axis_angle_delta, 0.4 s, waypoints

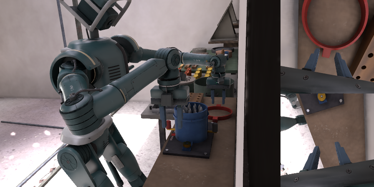R 393 -246 174, 1 1 -100, 100 -3 1, 40. L 495 348 40, 0 1 -100, -100 3 0, 40. Base. Camera 585 -1039 540, -33 90 -30, 94 32 -8

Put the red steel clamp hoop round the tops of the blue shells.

right position: 0.0 0.0 0.0
left position: 0.0 0.4 -1.9; rotation: 0.22 -0.17 0.96 1.2
